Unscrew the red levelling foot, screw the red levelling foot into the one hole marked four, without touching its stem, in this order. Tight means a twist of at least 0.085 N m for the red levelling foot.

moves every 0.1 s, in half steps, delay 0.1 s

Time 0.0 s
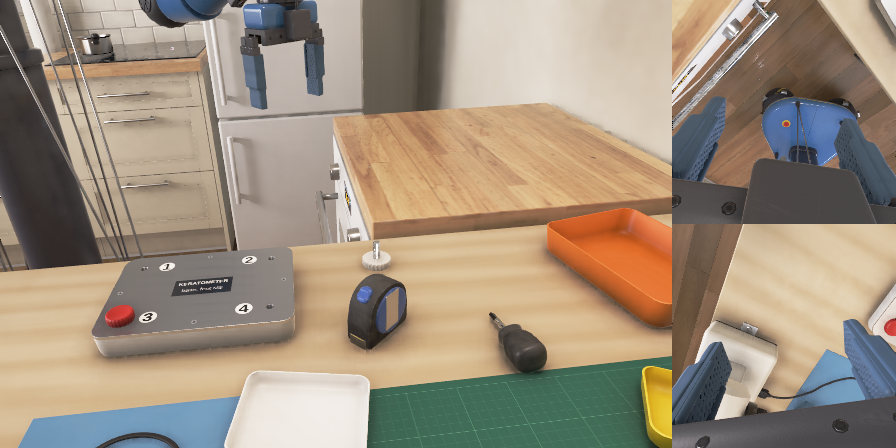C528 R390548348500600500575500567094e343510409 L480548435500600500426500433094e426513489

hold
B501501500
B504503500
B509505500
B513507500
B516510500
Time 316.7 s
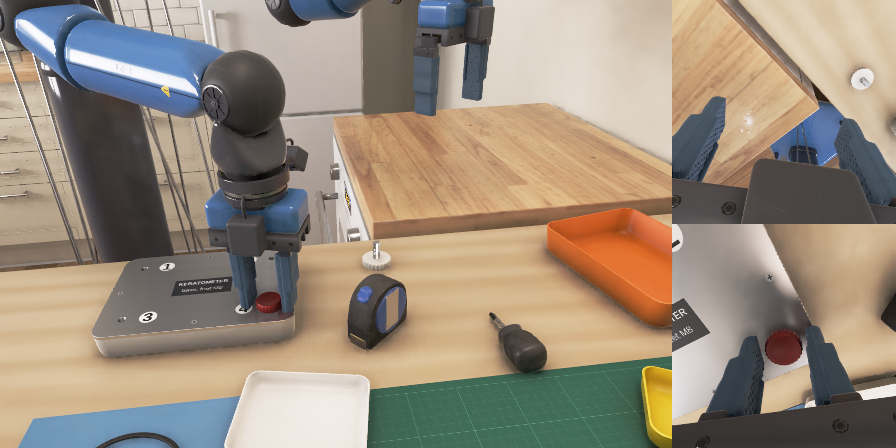C528 R477587364500600500599500490037e412511406 L537548419500600500426500433094e483513472

R498500500500396500500
R498500500500398500500
R500500500500398500500
R500500500500396500500
R500498500500396500500
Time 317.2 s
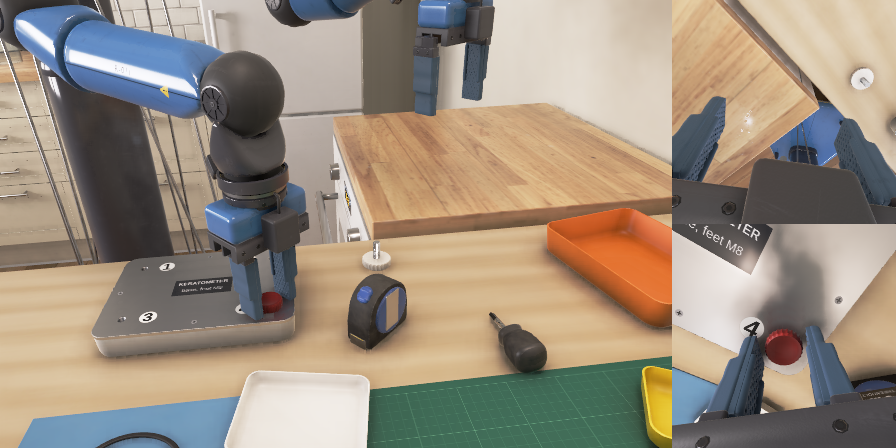C528 R477587364500600500562500578037e412511406 L537548419500600500426500433094e483513472

R498498500500398500500
R498498502500398500500
R500500502500398500500
R500500500500396500495
R500498500500396500500
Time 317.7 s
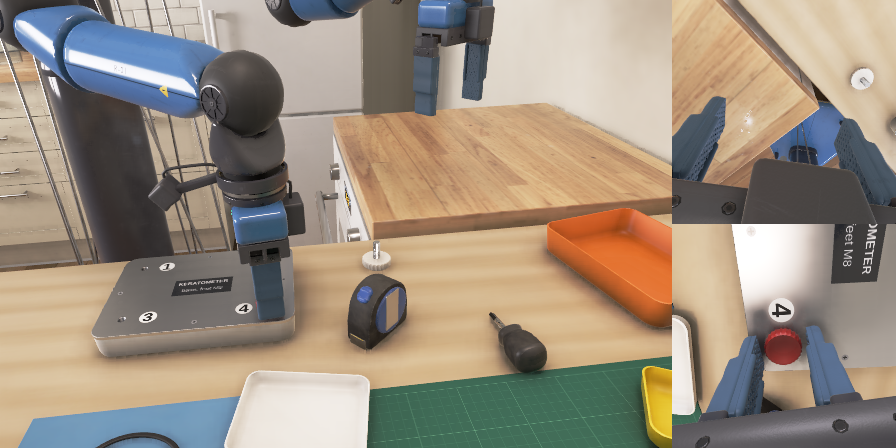C528 R477587364500600500468500595037e411511406 L537548419500600500426500433094e483513472

R500498500500404500495
R500500500500442500500
R500500500500482500495
R500498500498498500495
hold
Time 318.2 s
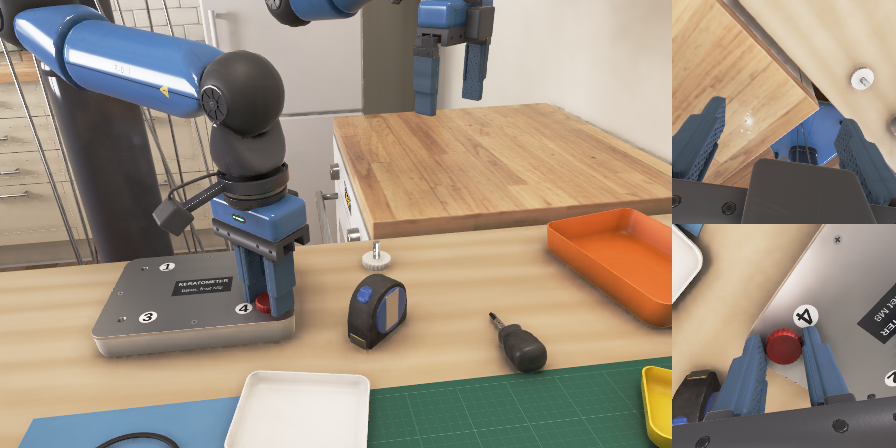C528 R477587364500600500422500563032e412511406 L537548419500600500426500433094e483513472

R498500500500500500495
R500500500500500500495
hold
R500500500500500500495
hold
R500500500500500500504
R500500500500508500500
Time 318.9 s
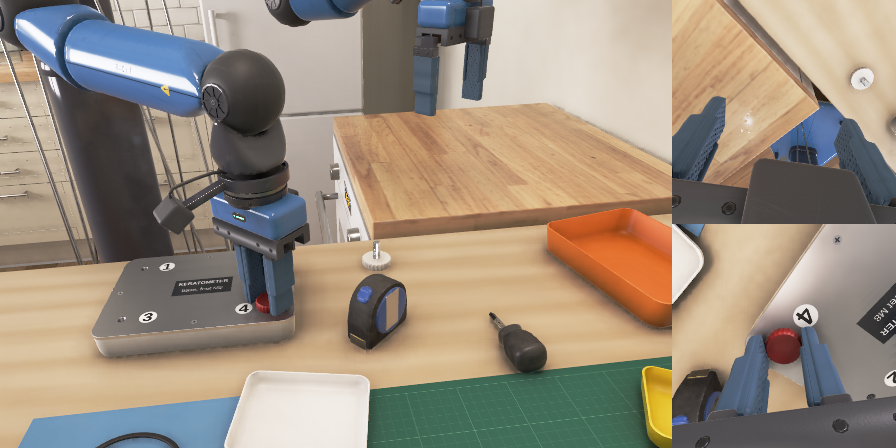C528 R477587364500600500422500563029e412511406 L537548419500600500426500433094e483513472

R500500500500544500500
R500500500500582500500
R500500500500598500500
R500500500500600500500
R500500500500600500500
